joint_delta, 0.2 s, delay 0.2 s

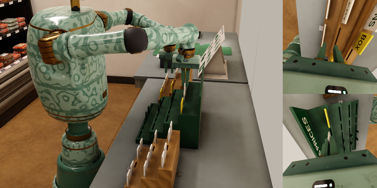R joints 104 8 -103 72 -108 100 -59, 514 -20 255, 0 -1 -100, -100 0 0, 4. L joints 80 80 -92 106 -124 91 -90, 387 443 144, 0 0 -100, 100 0 0, 24. Torso joints 415. Base. Camera 610 -1361 778, -19 90 -39, 98 20 -1

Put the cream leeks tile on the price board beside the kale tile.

R460494491495485462521496 L454555495385566420358500
